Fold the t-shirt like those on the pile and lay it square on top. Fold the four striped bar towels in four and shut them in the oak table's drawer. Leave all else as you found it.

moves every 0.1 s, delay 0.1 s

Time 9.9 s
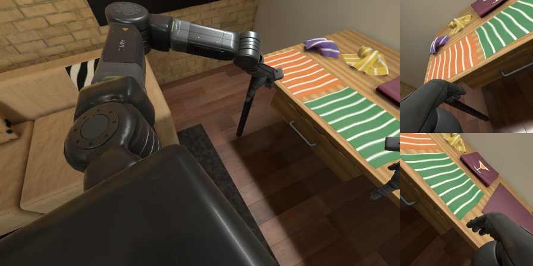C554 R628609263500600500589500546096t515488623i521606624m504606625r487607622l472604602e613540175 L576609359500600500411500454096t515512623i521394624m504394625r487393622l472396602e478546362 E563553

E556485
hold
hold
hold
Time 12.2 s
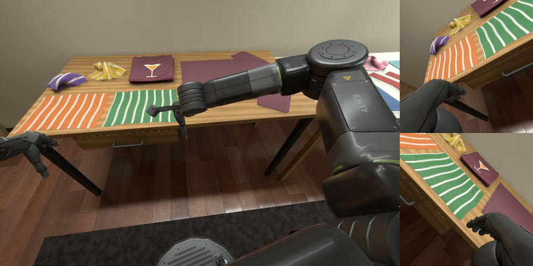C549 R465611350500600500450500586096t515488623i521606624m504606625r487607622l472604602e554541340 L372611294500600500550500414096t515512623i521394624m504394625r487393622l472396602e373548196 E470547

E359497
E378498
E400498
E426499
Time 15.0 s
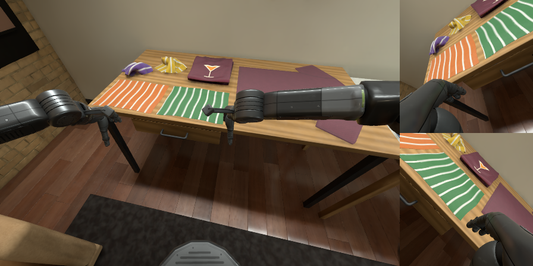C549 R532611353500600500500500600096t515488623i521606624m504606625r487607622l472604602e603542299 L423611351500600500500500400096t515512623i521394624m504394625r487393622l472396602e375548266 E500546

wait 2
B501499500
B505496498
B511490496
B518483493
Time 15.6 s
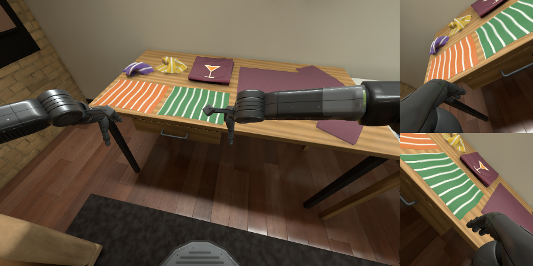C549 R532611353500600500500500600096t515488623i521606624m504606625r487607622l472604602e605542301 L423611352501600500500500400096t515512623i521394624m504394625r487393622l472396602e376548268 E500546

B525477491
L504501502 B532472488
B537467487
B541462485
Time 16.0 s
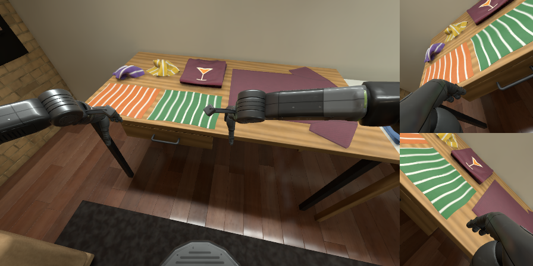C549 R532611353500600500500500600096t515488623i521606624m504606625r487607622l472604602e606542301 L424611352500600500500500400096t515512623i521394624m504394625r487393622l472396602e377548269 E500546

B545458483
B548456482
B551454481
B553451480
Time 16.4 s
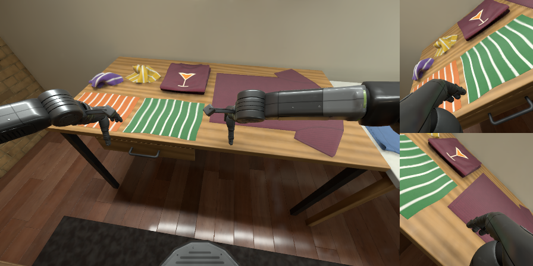C549 R532611353500600500500500600096t515488623i521606624m504606625r487607622l472604602e607542302 L423611352500600500500500400096t515512623i521394624m504394625r487393622l472396602e378548270 E500546

B552451481
B553452481
B552453481
B550454481
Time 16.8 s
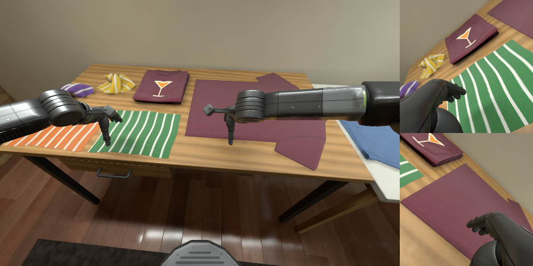C549 R532611353500600500500500600096t515488623i521606624m504606625r487607622l472604602e606542301 L423611351500600500500500400096t515512623i521394624m504394625r487393622l472396602e377548269 E500546

B547456482
B544460484
B539465486
B534470488
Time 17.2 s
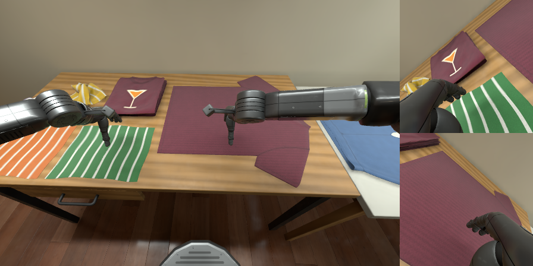C550 R531612348500600498500502600096t515488623i521606624m504606625r487607622l472604602e604539292 L422612347500600498500498400096t515512623i521394624m504394625r487393622l472396602e374547257 E500546

B527475490
B520480492
B515486494
B509492496
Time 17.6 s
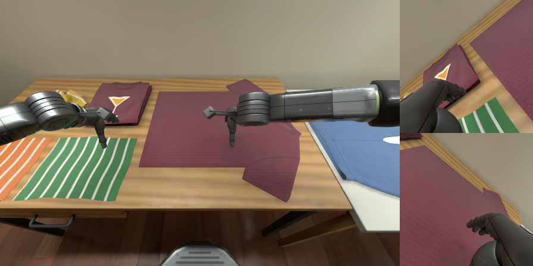C550 R532609346500600500500500600096t515488623i521606624m504606625r487607622l472604602e605539292 L423609345500600500500500400096t515512623i521394624m504394625r487393622l472396602e373547256 E500546

hold
hold
hold
hold
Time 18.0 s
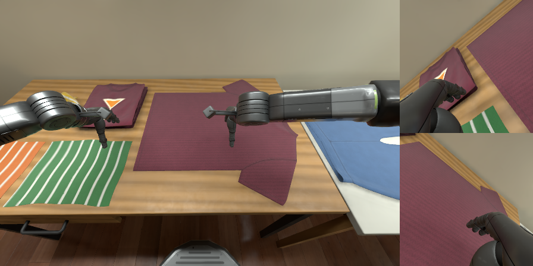C550 R532610346500600500500500600096t515488623i521606624m504606625r487607622l472604602e605539291 L423610345500600500500500400096t515512623i521394624m504394625r487393622l472396602e373547254 E500546

hold
hold
hold
hold
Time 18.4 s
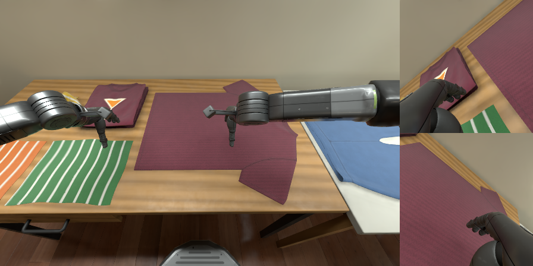C550 R532610347500600500500500600096t515488623i521606624m504606625r487607622l472604602e605539292 L423610345500600500500500400096t515512623i521394624m504394625r487393622l472396602e373547255 E500546

hold
R506502492t500505501i500495501m500495500r500495500l500497502 L504502496t500495501i500505501m500505500r500505500l500503502
R513505487t500510501i500490501m500489500r500489500l500492504 L508505495t500490501i500510501m500511500r500511500l500508504
R520509480t500511501i500488501m500488500r500488500l500491504 L513508493t500489501i500512501m500512500r500512500l500509504
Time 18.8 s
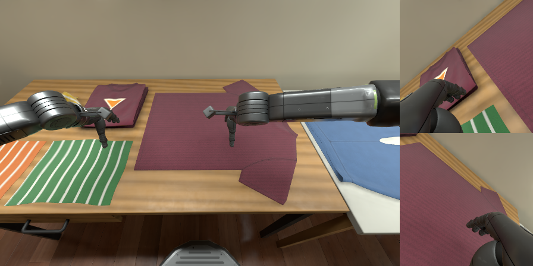C550 R533610345500600500500500600096t515491624i521602625m504604625r488604622l472603603e607539290 L424610345500600500500500400096t515509624i521398625m504396625r488396622l472397603e373547256 E500546

R523511475t500513500i500488500m500488500r500488500l501492504 L515509491t500487500i500512500m500512500r500512500l501508504
R525511472t500512500i500489500m500488500r500488500l501494503 L515510490t500488500i500511500m500512500r500512500l501506503
R525511473t500512500i500489500m500488500r500488500l500491503 L514511490t500488500i500511500m500512500r500512500l500509503
R525511473t500512500i500489500m500488500r500488500l500490502 L514511491t500488500i500511500m500512500r500512500l500510502
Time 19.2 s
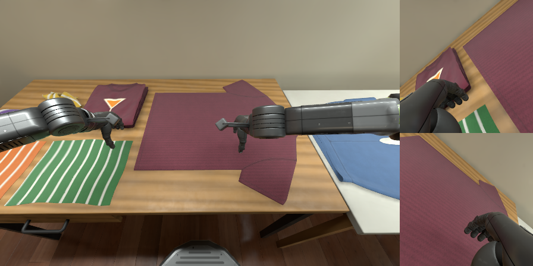C550 R542614336500600500500500600066t515506624i521587626m504588625r488588622l473593608e616542283 L429614342500600500500500400066t515494624i521413626m504412625r488412622l473407608e374548258 E500546

R525512473t500505500i500499500m500499500r500495500l500492500 L515511490t500494500i500502500m500501500r500505500l500508501
R525511473500500500500t501516498i500493499m500497499r500496500l500495499 L515511490t501483498i500507499m500503499r500504500l500505499
R525512472t500501500i500496500m500496500r500497500l499503498 L514511491t500499500i500503500m500504500r500503500l499496498
R524511473t500505500m500496500l499499499 L514511491t500495500i500505500m500504500l499500498
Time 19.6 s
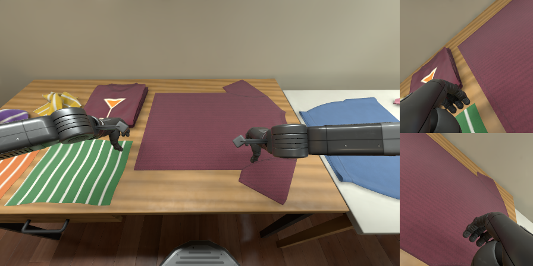C550 R551618326500600500500500600046t515519624i521579625m504581625r488580622l473581610e626546273 L434618339500600500500500400045t516480624i521421625m504419625r488420622l473420611e375550260 E500546

R525512473t501516497i500489499m500492499l500498500 L514510491t501485497i500511499m500508499l499501499
R525512473t500498500i500501500m500499500 L515511490t500502500i500501500m500501500l500503500
R525512472i500502500 L514511490i500498500
R525511472 L514511490e513504521
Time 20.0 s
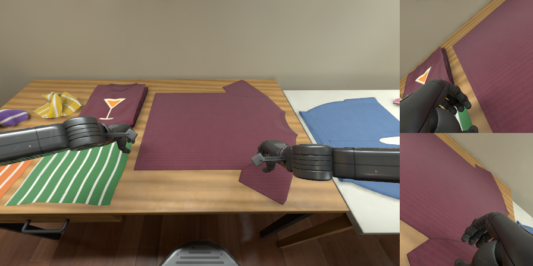C550 R561622316500600500500500600034t516525623i521573625m504575625r488577622l473580609e634549259 L440622336500600500500500400033t516475623i521428625m504425625r488423622l472420610e377552264 E500546

R524511473 L514511491i500497500e512504520
R522511475 L513510492e511503519
R519510478 L511509492500501500500
R515508483500501500500 L508507494
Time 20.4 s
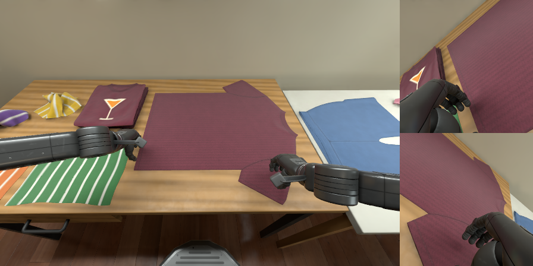C550 R570626306500600500500500600045t515517624i521576625m504577625r488577622l473579609e639552244 L445626334500600500500500400044t515483624i521423625m504423625r488423622l472420610e379553267 E500546

R511506488 L506505495
R505504493 L503504496
hold
hold
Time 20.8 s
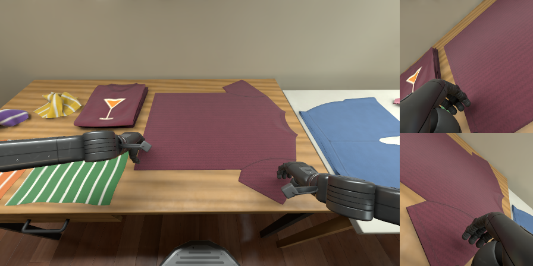C550 R574627303499600500501500600045t515517624i521576625m504577625r488577622l473579609e641552238 L447627333500600500499500400045t515483624i521423625m504423625r488423622l472420610e379554268 E500546

hold
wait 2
R500501497
R501502496 L499501497
hold
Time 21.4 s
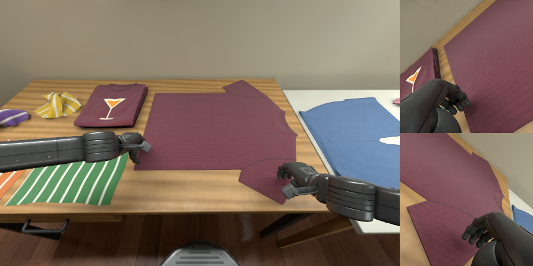C550 R574627302500600500501500600045t515517624i521576625m504577625r488577622l473579609e641552238 L447627332500600500499500400045t515483624i521423625m504423625r488423622l472420610e379554268 E500546

hold
hold
R500504498 L500504498501500501500
R499507498501500500500 L500507498
R499510498 L500510498501500500500
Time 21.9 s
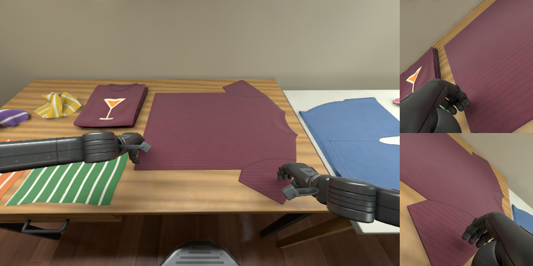C550 R574628302500600500501500600045t515517624i521576625m504577625r488577622l473579609e641553239 L447628332500600501499501400045t515483624i521423625m504423625r488423622l472420610e379555268 E500546

R499511498501499500500 L499511498
R499512498 L499512498501500500500
R499513498501500500500e496506518 L500512498
R499513498e496513514 L500513498
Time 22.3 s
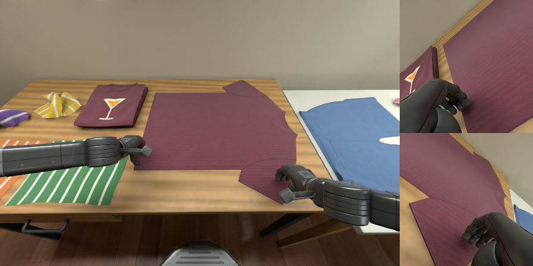C550 R573632302499600502500498600045t515517624i521576625m504577625r488577622l473579609e640554240 L447632332500600502499502400045t515483624i521423625m504423625r488423622l472420610e380557269 E500546

R499513498e497518509 L500512499
R499511498e497521505 L500510498
R500508499e497523501 L500508498
R501507498e496524499 L500507498
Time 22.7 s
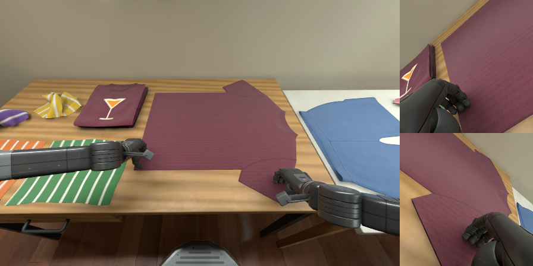C550 R573636302499600501501499600045t515517624i521576625m504577625r488577622l473579609e640560238 L447636332500600502499502400045t515483624i521423625m504423625r488423622l472420610e380559269 E500546

R501506498e496524498 L500506498
R502506498e496522498 L499505498
hold
hold
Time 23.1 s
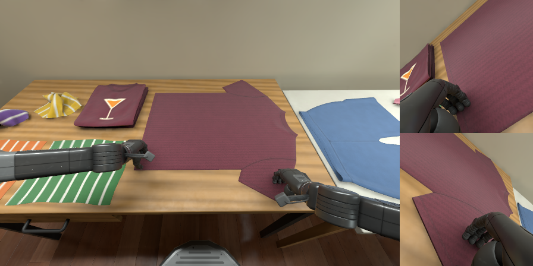C550 R573637303499600502500498600045t516516624i521576625m504577625r488577622l473579609e640565235 L447637333500600502499502400045t515483624i521423625m504423625r488423622l472420610e381559270 E500546

hold
Rt499501501 Lt500501501
R501505498t499505500i500495500m500495500r500495500l500496500 L500505499t500495500i500504500m500504500r500505500l500503500
R501505499 L500504500
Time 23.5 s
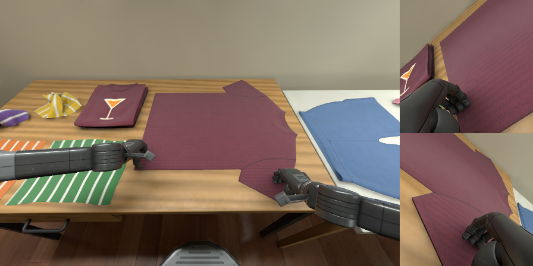C550 R573637303499600502500498600045t516516624i521576625m504576625r488576622l473579609e640565236 L447637333500600502499502400044t515483624i521424625m504424625r488424622l472421610e381559270 E500546

R501504501i500495500r500495500 L499503501t500495500i500504500m500504500r500505500
R501504501t500505500i500495500m500495500r500495500l500496500 L499503502i500504500m500504500r500505500l500503500
R501504501i500495500m500495500r500495500l500496500 L499503502t500496500i500504500m500504500r500505500l500503500
R501504501t500504500i500495500m500496500r500495500l500496500 L499503502t500496500i500504500m500504500r500505500l500503500
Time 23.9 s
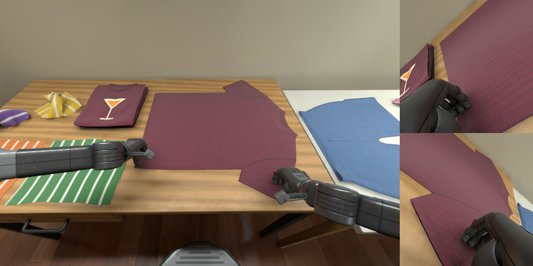C550 R573637304499600502500498600035t515519624i521569625m504570625r488569622l473573609e640566236 L447637334500600502499502400036t515480624i521429625m504430625r488431622l472425610e381559271 E500546

R501504501t500505500i500495500m500495500r500495500l500496500 L499504502t500495500i500504500m500504500r500505500l500504500
R501504501i500495500m500495500r500495500l500495500 L499504502i500504500m500504500r500505500
R501504501t500505500i500495500r500495500l500495500 L499504502t500495500i500504500m500504500r500505500l500504500
R500504502t500505500i500494500m500495500r500495500l500495500 L499504502t501495500i500504500m500504500r500505500l500505500
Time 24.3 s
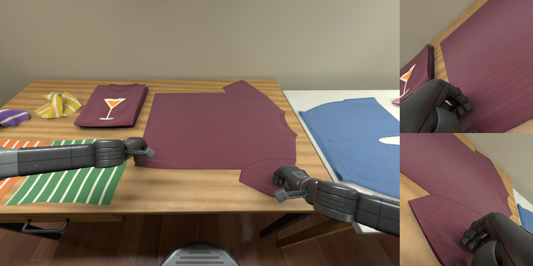C550 R573637306499600502500498600027t515522624i521564626m504564625r488563622l472568610e639566237 L447637336500600502499502400028t514478624i521435625m504435625r488437622l472429610e381559271 E500546

R500504502t500505500i500494500m500495500r500495500l500495500 L500504502t501494500i500504501m500504501r500505500l500505500
R500505501t500506500i500494500m500495500r500495500l500494500 L500504502t501494500i500504501m500504501r500505500l500505500
R501505501t501506500i500494500m500495500r500494500l500494500 L499504502t501494500i500504500m500504500r500505500l500506500
R501505501t501506500i500494500m500495500r500494500l500494500 L499504502t500494500i500506500m500505500r500505500l500506500
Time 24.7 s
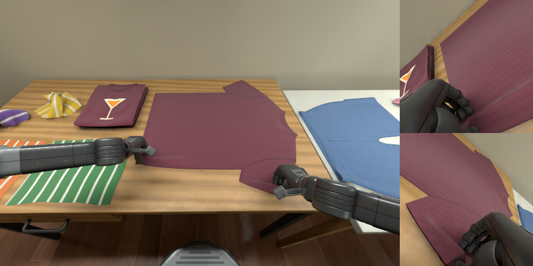C550 R573637307499600502500498600017t514526625i521557626m504558625r488557622l472561610e639567237 L447637337500600502499502400017t515472625i521440626m504440625r488443622l472435610e382559272 E500546

Rt501507500i500493500m500495500r500494500l500494500 Lt500494500i500506500m500505500r500505500l500506500
R500505499t500507500i500493499m500495500r500494500l500494500 Lt500493500i500505500m500505500r500505500l500506500
Rt500507500i500493498m500495500r500494500l500494500 Lt500493500i500506500m500505500r500506500l501506500
Rt500507499m500495500l500494500 L499504498t500493499i500506499m500505500r500506500l501507499
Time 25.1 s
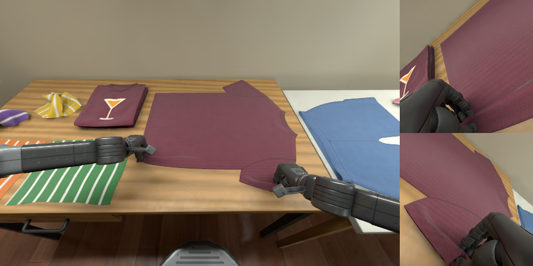C550 R573637308499600502500498600005t514531625i521550625m504552625r487550622l472554610e639567238 L447637338500600502499502400007t515467625i521446626m504446625r488449622l472443610e382559272 E500546

R501505497t501508499m500495500 Lt500492499i500507498m500505500l500507499
Rt501510498i499497499m500498499 Lt500492499i500506498m500506500l500506500
Rt503524492i498489496m500495497 Lt500496499i500502499m500501499
Rt504536483i497481491m501492494 Lt502482494i499509497m500504498
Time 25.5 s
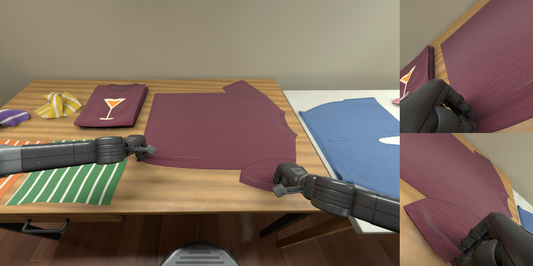C550 R573637308499600503500497600000t515534625i521549625m504550625r488547622l472549610e639567238 L447637338500600502499502400001t515465626i521449626m504450626r488453622l472450610e382559272 E500546

Rt505539480i498478489m501490494 Lt504468486i498517493m501508495
Lt505459479i497523489m501511494
hold
Rt505539480m500489495
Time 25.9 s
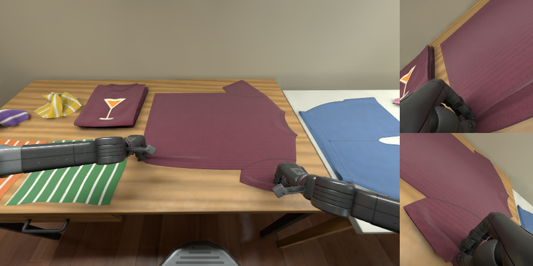C550 R573637308499600503500497600000t515535625i521549625m505550625r488547622l472549610e639567238 L447637338500600502499502400000t515463625i521450626m506450625r488453622l472451610e382559272 E500546

Lt505461479
R501496499 L500500499
R501482503498500499500t505539480i497477488m503490495 L500494500498500500500
R500472508496500500500 L500490502497500500500
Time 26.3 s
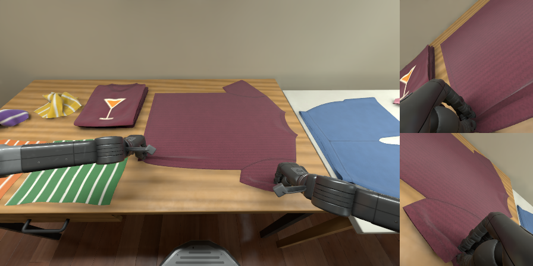C550 R573634308500600502500498600000t515536625i521549625m502548625r488547622l472549610e639566238 L447636338500600501500501400000t515462625i522449626m507450625r488453622l472451610e382558272 E500546

R500469511496500500500 L499488503496500500500
R500472512496500500500t505540480 L499490503496500500500
R500475515496500500500 L500491504496500500500e511491515
R500477518496500500500t505540479 L500492505497500501500
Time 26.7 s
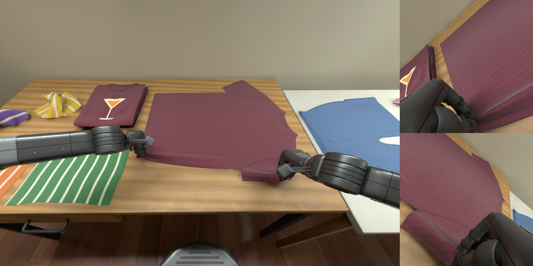C550 R574622314500600496500504600000t516537625i522550626m503547625r488547622l472549610e639564241 L447631339500600496500496400000t515462625i522449626m507450625r488453622l472451610e383555273 E500546

R500478520497500500500 L500492506497500501500
R500480521497500500500i496477488 L500494505496500500500
R500481522497500500500 L499494506496500500500
R500482524496500500500 L499494507496500500500
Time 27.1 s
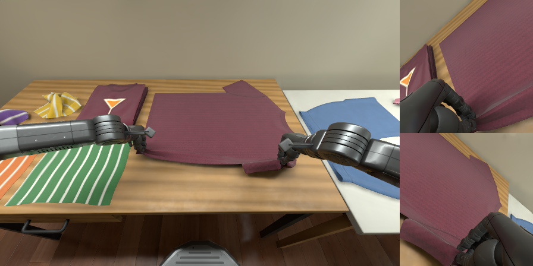C550 R573614323499600491500509600000t516537625i522550626m503547625r488547622l472549610e636566248 L447628342500600491500491400000t515462625i522449626m507450625r488453622l472451610e384552275 E500546

R500484526496500500500 L500495508496500500500
R500486528497500500500 L500496508496500500500
R500488528497500499500 L500496508497500500500
R500489529497501499500 L499496508497500500500
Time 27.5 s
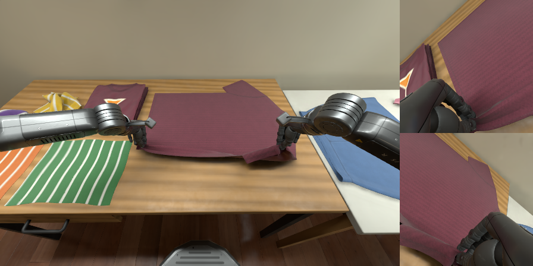C550 R574608334500599486500514599000t516537625i522550626m503547625r488547622l472549610e632568259 L447626346500599486500486401000t515462625i522449626m507450625r488453622l472451610e386550277 E500546

R500491530497501500500 L500497508496500500500
R500494530497500500500 L500498508496500500500
R500496530497500500500 L500499509496500500500
R500498531497500500500 L500500509497500500500
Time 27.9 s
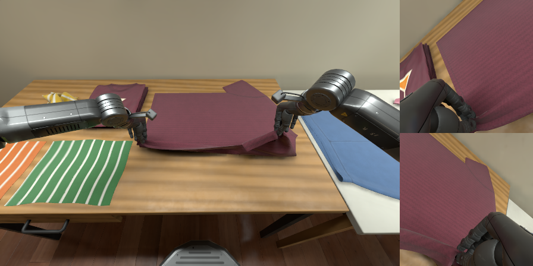C550 R574604346500598480501520598000t516537625i522550626m503547625r488547622l472549610e626569269 L447625350500598480500480402000t515462625i522449626m507450625r488453622l472451610e389549280 E500546

R500500531497500500500 L499500509497500500500
R500501524497500500500 L500500506497500500500
R500500511 L500500502
hold
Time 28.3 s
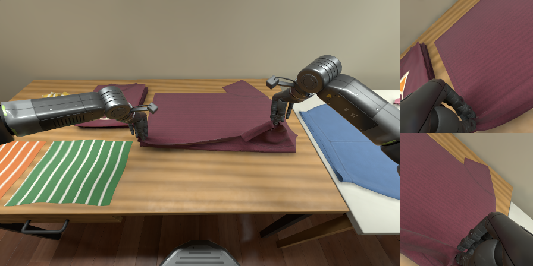C550 R574604356500597476500524597000t516537625i522550626m503547625r488547622l472549610e620568276 L448625353500597476500476403000t515462625i522449626m507450625r488453622l472451610e391549282 E500546

hold
R500501498
hold
hold
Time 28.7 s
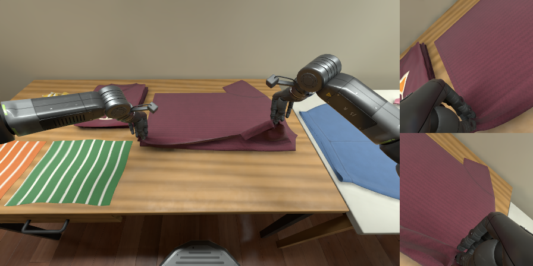C550 R574604356500597477501523597000t516537625i522550626m503547625r488547622l472549610e620569277 L447624353500597477500477403000t515462625i522449626m507450625r488453622l472451610e391549283 E500546

hold
R500500498
hold
hold
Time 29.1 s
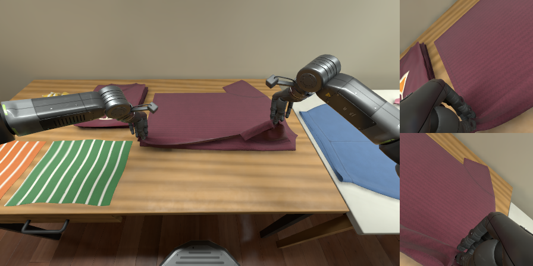C550 R574604356500597477501523597000t516537625i522550626m503547625r488547622l472549610e620568276 L447624353500597477500477403000t515462625i522449626m507450625r488453622l472451610e391549282 E500546

hold
hold
hold
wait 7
R500502509500501500500 L500501502499500500500e516503515
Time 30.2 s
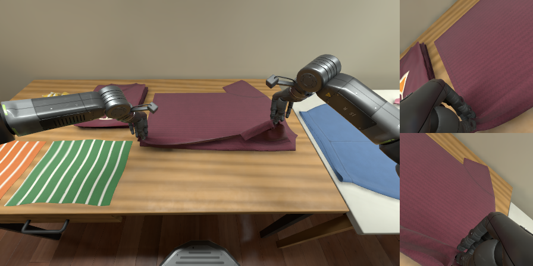C550 R574604356500597477501523597000t516537625i522550626m503547625r488547622l472549610e620568276 L447624353500597477500477403000t515462625i522449626m507450625r488453622l472451610e391549282 E500546

R500504520501502500500 L500502506497500500500e519502517
R500506527501503500500 L500502509497500500500
R500507527501504500500 L500502508497500500500
R499509525501504500500 L500503506497500500500
